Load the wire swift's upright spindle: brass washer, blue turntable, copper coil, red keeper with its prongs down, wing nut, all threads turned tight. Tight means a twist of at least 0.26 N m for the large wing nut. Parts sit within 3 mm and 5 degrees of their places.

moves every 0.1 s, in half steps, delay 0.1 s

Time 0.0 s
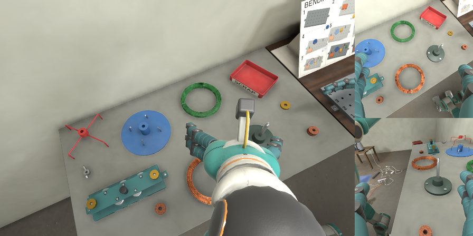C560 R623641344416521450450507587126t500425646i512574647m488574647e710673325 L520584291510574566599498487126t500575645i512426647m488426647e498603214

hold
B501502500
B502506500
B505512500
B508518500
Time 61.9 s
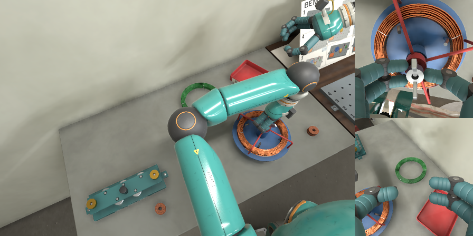C560 R574616385418557506507500600040t500471630i512527631m488528630e675615341 L565658336496600497583505556020t500521629i512484630m488484630e500609310

L500488500502500498500t500517512i500476515m500476515
L500484502502500496500t500514513
L500480502502500496500
L500478502502500496500
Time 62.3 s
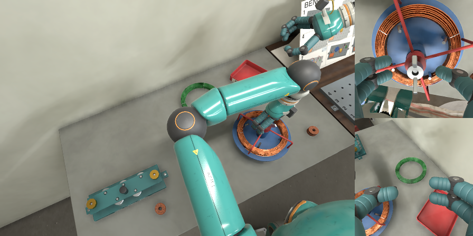C560 R574616385418557506507500600040t500471630i512527631m488528630e675615341 L565656336497600498583504555065t500541640i512459643m488459643e499608309

L500480500502500496500
L500482500502500496500
L500486500
L500492500502500498500
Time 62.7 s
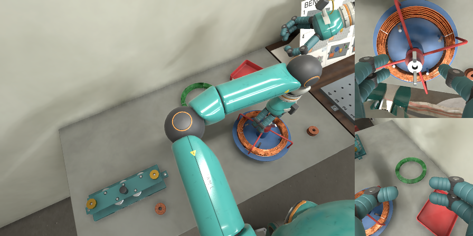C560 R574616385418557506507500600040t500471630i512527631m488528630e675615341 L565652336500600499583500555070t500544644i512457645m488457645e498606308

hold
hold
L494504492
L488504484
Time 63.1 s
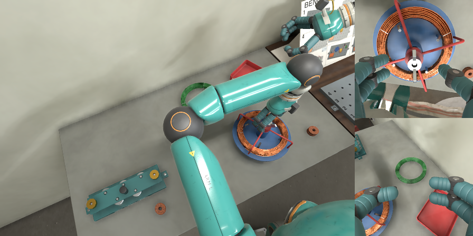C560 R574616385418557506507500600040t500471630i512527631m488528630e675615341 L565651336501600500583499555070t500544644i512457645m488457645e497606308

L486502480
L486500478
L487500464
L485500452
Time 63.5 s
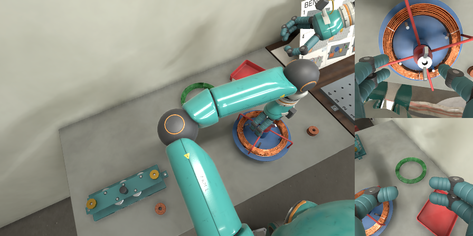C560 R574616385418557506507500600040t500471630i512527631m488528630e675615341 L563651333501600500583499556070t500544644i512457645m488457645e494606307

L469502459
L453502475
L448502501t500497500
L455500525t500495500
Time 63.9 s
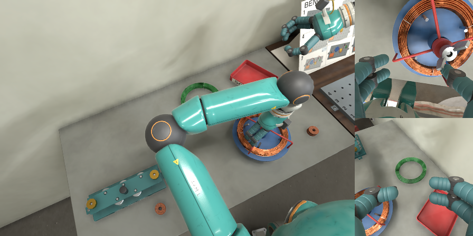C560 R574616385418557506507500600040t500471630i512527631m488528630e675615341 L557651325501600501583499556074t500548644i512457645m488457645e486607303

L473500545
L497502556t500494500
L525502547e536494521
L547500531t500500501
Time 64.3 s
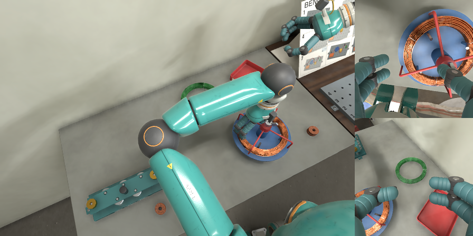C560 R574616385418557506507500600040t500471630i512527631m488528630e675615341 L551651332501600500583499555067t500542644i512457645m488457645e484608302

L554500503t500502501
L549500477t500504501
L529500455t500505500
L507500446t500507500
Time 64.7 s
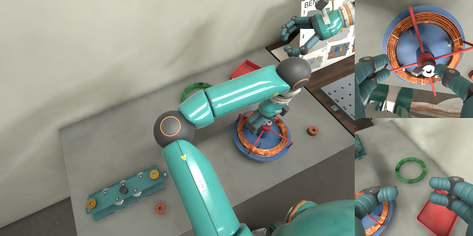C560 R574616385418558506507500600040t500471630i512527631m488528630e675615341 L560651334501600500583499556064t500539644i512457645m488457645e492606306

L479500450
L457502465t500502500
L448502491498500500500
L450500517t500497500
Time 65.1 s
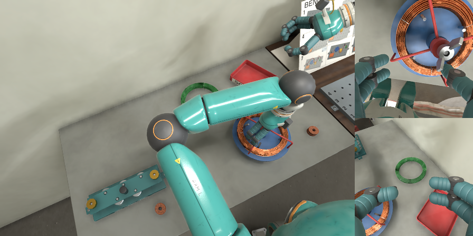C560 R574616385418557506507500600040t500471630i512527631m488528630e675615341 L558652325501600501583499556074t500549644i512457645m488457645e487606303

L467500541t500495500
L487502554t500493500
L515502554t500495500
L539500539
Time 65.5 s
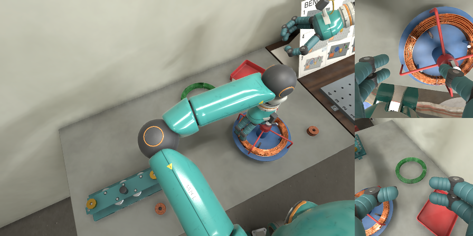C560 R574616385418557506507500600040t500471630i512527631m488528630e675615341 L551652331501600500583499555070t500544644i512457645m488457645e484608301

L552500511
L552500483t500503500
L535500461t500504500
L515500448t500505500
